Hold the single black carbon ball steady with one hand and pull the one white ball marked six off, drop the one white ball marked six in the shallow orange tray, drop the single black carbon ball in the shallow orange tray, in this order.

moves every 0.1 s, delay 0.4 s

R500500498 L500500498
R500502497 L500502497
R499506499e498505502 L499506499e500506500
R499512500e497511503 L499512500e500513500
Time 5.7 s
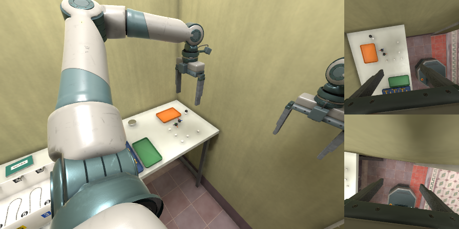C537 R609600336500600500557500418128e615548252 L516588398500600500557500418128e436510369

R499519500e497518503 L498519500e500521500
R499525499e497524503 L499525499e500526500
R499531499e498529502 L500530498e500530501
R500535498e499532502 L500534498e500531502
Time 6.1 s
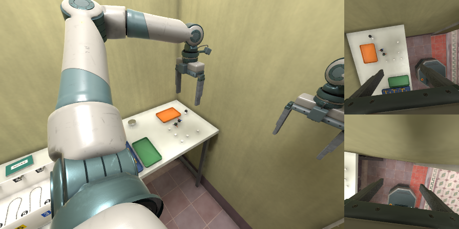C537 R609601336500600500557500418128e615548253 L515588398500600500557500418128e436510370

R501533498e500530501 L501533498e501529502
R501529498e499527501 L500529498e501527501
R500526498e499526501 L500526498e500526500
R499525498e498525502 L500524498e500526500
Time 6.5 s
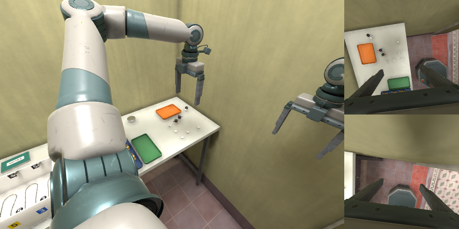C537 R609601336500600500557500418128e615546253 L515588398500600500557500418128e436509369

R499526498e498525502 L500526499e500527500
R500527499e498526502 L500527499e500528500
R500528499e498527502 L499529499e500529500
R500528499e498528502 L500528498e500529500
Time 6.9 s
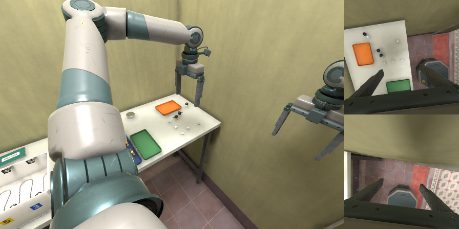C537 R609602336500600500557500418128e615549252 L515590398500600500557500418128e436511370

R499528498e498528502 L500528498e500529500
R499529498e498528502 L500528498e500529500
R500529498e498528502 L500529499e500529500
R500530499e498529502 L500529499e500529501
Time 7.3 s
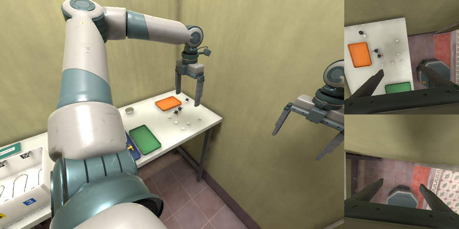C537 R609602336500600500557500418128e615547252 L515590398500600500557500418128e436509370

R500527499e498526502 L500526499e500527500
R500527499e498526502 L500526498e500528500
R500525498e498526502 L499525498e500528500
R500523498e498525502 L499523498e500527499
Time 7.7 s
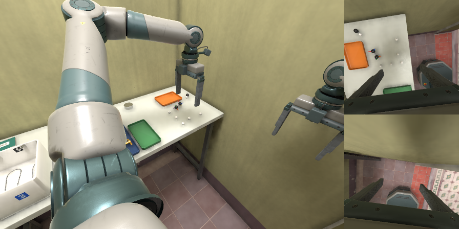C537 R609602336500600500557500418128e615549252 L515590398500600500557500418128e436510370

R499517499e498519502 L500517499e500521499
R499510499 L500510499
hold
hold
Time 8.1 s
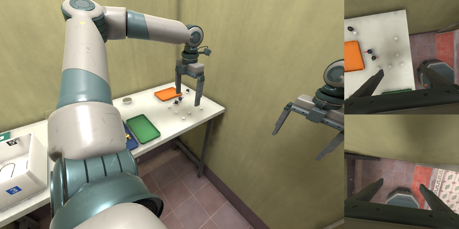C537 R609601336500600500557500418128e615548252 L515589398500600500557500418128e436510370

hold
L501503510501496500493
L502505522502492499481
L504508539503487498500
L505510550504483498489
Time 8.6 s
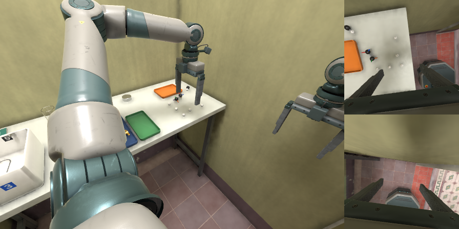C537 R609600336500600500557500418128e615548253 L516588398500600500557500418128e436510370

L506511557504480497500
L507511560505479497487
L507512561505479497500
L507512562506479497489
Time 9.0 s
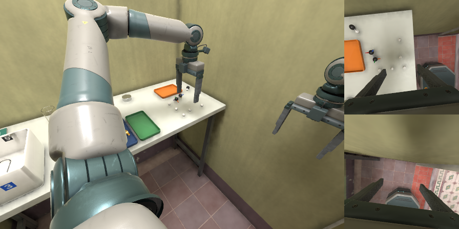C537 R609600336500600500557500418128e615548253 L516590406501600501565500424098e440510371

L507511562506479497500
L507511562506479497488
L506511561506479497500
L506511560505479497493
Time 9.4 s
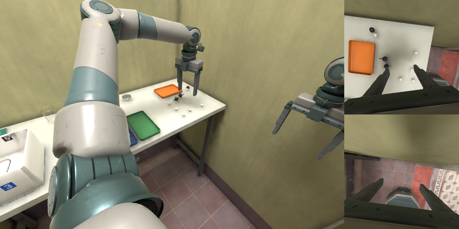C537 R609600336500600500557500418128e615548253 L519594426503600506581501441074e450512374

L506510552505482498500
L505508543504485498497
L504506531504489499500
R500500498 L502503521503492499500
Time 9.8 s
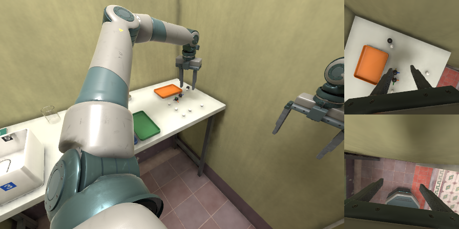C537 R609600336500600500557500418128e615548252 L521597447504599512593501463055e463517378

L501502511
hold
hold
L500500499
